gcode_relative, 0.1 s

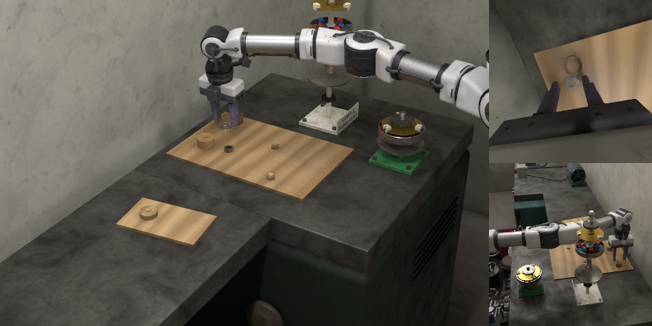R 866 -326 892, -6 -9 -99, -85 52 0, 43. Base. Camera 670 1452 1856, 7 -85 -52, -100 -7 -3

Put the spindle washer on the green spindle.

G4 P0
